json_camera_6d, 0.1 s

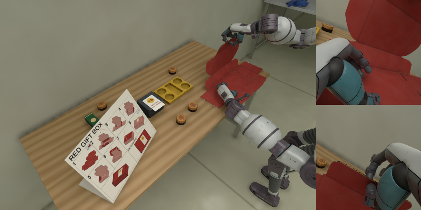R 433 -382 1249, -21 48 86, -66 -71 24, 0, tips 23 50 133, 33 68 135, 9 56 79. L 465 -103 1312, 55 -20 81, 71 62 -33, 50, tips 25 -22 153, 30 -93 155, 6 -92 154. Base. Camera 1697, -4 -69 -72
{"right": {"position": [0.433, -0.382, 1.249], "rotation": [-0.723, 0.515, -0.460, -0.659, -0.713, 0.238], "gripper": 0.000, "thumb": [0.023, 0.050, 0.133], "index": [0.033, 0.068, 0.135], "middle": [0.009, 0.056, 0.079]}, "left": {"position": [0.465, -0.103, 1.312], "rotation": [0.443, -0.758, -0.480, 0.711, 0.623, -0.328], "gripper": 0.050, "thumb": [0.025, -0.022, 0.153], "index": [0.030, -0.093, 0.155], "middle": [0.006, -0.092, 0.154]}, "base": [0.000, 0.000, 0.000]}

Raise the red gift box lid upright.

{"right": {"position": [0.423, -0.387, 1.257], "rotation": [-0.717, 0.521, -0.463, -0.670, -0.699, 0.250], "gripper": 0.000, "thumb": [0.024, 0.049, 0.133], "index": [0.035, 0.069, 0.135], "middle": [0.009, 0.056, 0.079]}, "left": {"position": [0.466, -0.092, 1.324], "rotation": [0.462, -0.753, -0.468, 0.698, 0.635, -0.332], "gripper": 0.053, "thumb": [-0.001, -0.019, 0.150], "index": [0.030, -0.093, 0.155], "middle": [0.005, -0.093, 0.156]}, "base": [0.000, 0.000, 0.000]}
